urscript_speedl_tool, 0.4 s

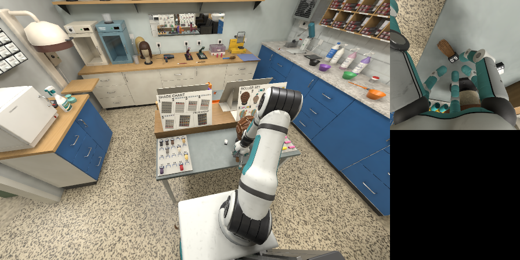R 333 863 527, 2 99 11, 14 -12 98, 93, tips 0 -119 127, 26 -8 146, 13 18 146, -13 18 147, -26 -8 146. Base. Head -11 48. Camera 906, 0 75 67, 100 0 0

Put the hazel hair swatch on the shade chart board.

speedl(in_tool([0.002, -0.001, 0.020, 0.00, 0.00, 0.00]), a=5)
rq_move(104)
set_thumb([0.000, 0.000, 0.000])
set_index([0.000, 0.000, 0.000])
set_middle([0.000, 0.000, 0.000])
set_ring([0.000, 0.000, 0.000])
set_little([0.000, 0.000, 0.000])
set_base([0.000, 0.000, 0.000])
set_head([0.00, 0.00])
